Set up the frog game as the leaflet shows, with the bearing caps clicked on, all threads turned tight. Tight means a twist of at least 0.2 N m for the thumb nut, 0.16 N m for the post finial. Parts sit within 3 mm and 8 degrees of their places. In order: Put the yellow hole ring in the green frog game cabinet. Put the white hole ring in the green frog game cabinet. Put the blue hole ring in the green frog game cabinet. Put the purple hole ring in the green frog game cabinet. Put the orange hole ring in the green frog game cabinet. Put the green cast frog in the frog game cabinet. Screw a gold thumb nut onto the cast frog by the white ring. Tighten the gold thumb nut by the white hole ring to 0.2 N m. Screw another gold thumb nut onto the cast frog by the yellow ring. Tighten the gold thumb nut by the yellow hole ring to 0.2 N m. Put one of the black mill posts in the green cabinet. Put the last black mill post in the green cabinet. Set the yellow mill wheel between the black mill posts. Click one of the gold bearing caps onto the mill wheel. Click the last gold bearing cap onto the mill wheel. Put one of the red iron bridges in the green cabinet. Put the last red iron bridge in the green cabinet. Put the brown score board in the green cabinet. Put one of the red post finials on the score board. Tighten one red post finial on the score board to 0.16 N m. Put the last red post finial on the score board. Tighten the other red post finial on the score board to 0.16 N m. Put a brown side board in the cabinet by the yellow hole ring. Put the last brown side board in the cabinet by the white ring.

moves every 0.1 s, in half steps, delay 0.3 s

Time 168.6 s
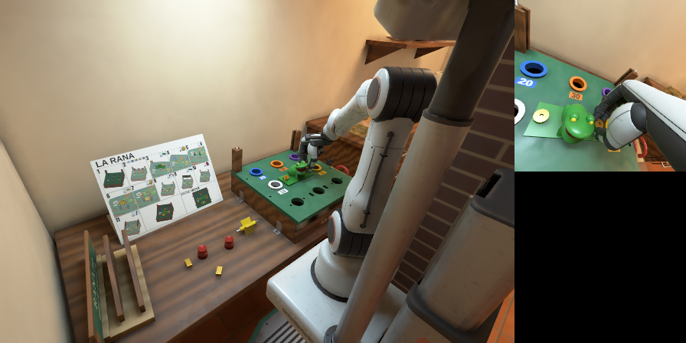C531 R562643499499600500471500596012t514548675i534577676m510586679r486561579l469560572e569531378

Rt500499500i500501500m499501500
Rt500498500i500502500m499501500
Rt501498500i500503500m499502500
Rt502495500i500508500m500505499r500499502l500499502
Rt505492501i500514500m500507499
Rt506494501i499516500m500504499r500497508l500498506
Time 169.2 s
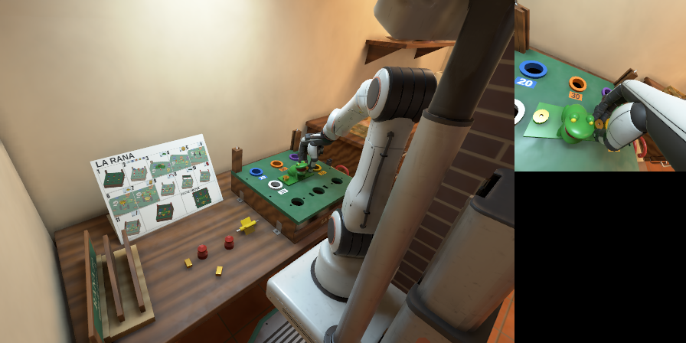C531 R562643499499600500472500596017t513546675i535579677m509589680r486561579l469560572e569531378

Rt505498501i499509501r500498505l501497508
R501500498500498500500i499502501r500496506l501499505
R501500498500482500500t502501500r500497505l500501504
R501498498500466500500i500498500m501500500l501500502
R500498500500454500500t501500500r500500503l500500502
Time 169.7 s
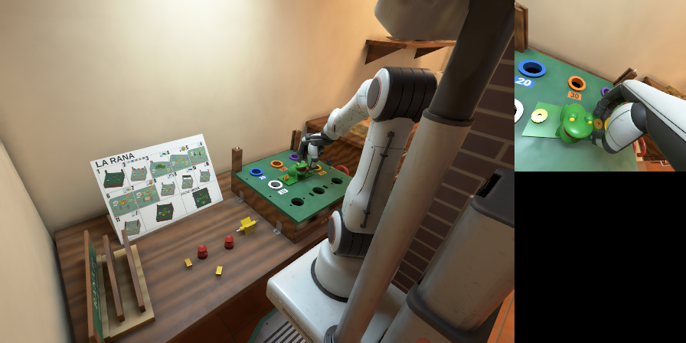C531 R563642500499600500472500596036t519538676i534596677m508595678r486558586l469557578e570531378

R500498500500450500500r500501502
R500500500500446500500r500501502l500499502
R500500500499444502500r500501502l501498502
R502500501498444501500r500501502l501499501
R502500501498450501500l501499501
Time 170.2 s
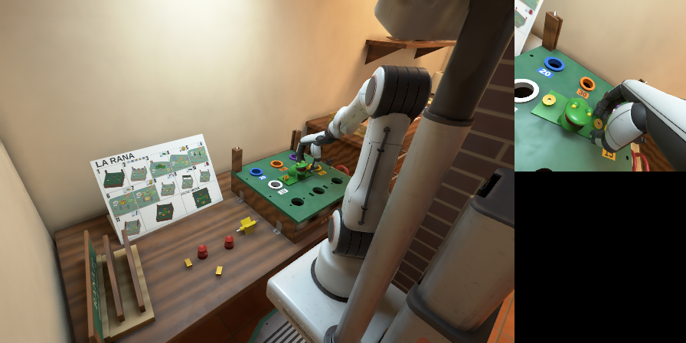C531 R563642499500600500443500582034t521539676i534594678m509595678r486556591l469557582e571531385

R500500500498470501500
hold
R501500498500498500500
hold
Ri499500500
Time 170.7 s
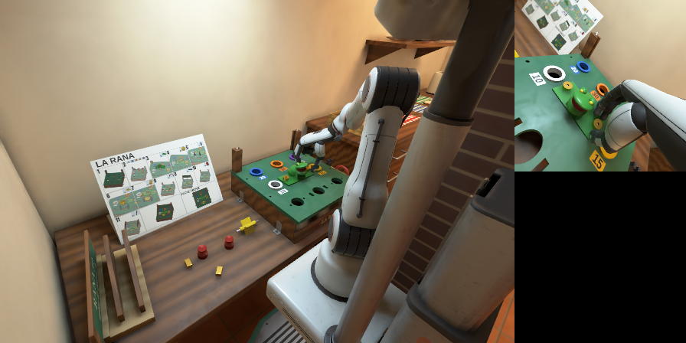C531 R563642500500600500413500549034t521539676i534594678m509595678r486557594l470555585e574533398

Rt500502500i500497500m500496500
Rt500504500i500495500m500494500
Rt500504500i500495500m500494499
Rt500504500i500495500m500494499
Rt500504500i500495500m500494500
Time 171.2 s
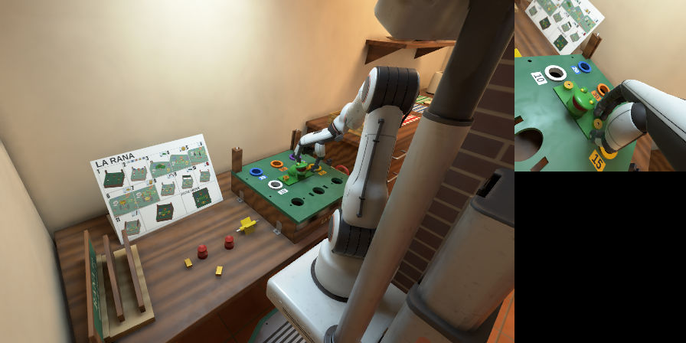C531 R563642500500600500412500548031t521540676i534593678m509593678r486557594l470555585e574533398

Rt500504500i500495500
Rt500501500i500495500m500501500
Rt500499500i500494500
Rt500502500i500499500m500498499
Rt501516496i498493497m499490497r500501498l500501498
